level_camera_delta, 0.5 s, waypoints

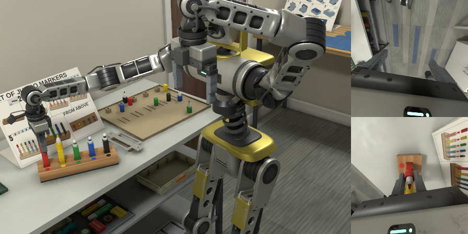R -523 808 1316, -1 100 0, -53 0 85, 24. L 28 419 917, 0 100 0, 61 0 -79, 110. Base. Camera 935, -2 47 88, 100 4 0

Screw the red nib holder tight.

R500501500500626499494 L500500500 B500500500
